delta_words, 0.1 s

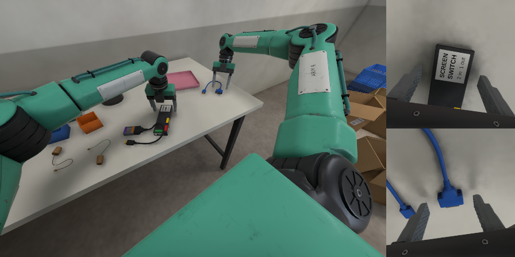R 152 386 686, -12 92 -36, 95 0 -30, 66. L -130 386 487, 0 99 13, 100 0 -2, 84. Camera 422, 0 73 68, 100 0 0

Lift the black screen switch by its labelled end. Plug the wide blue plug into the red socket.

R left 1 down 17 near 5 tipaway 0 L down 17 away 3 tipaway 0
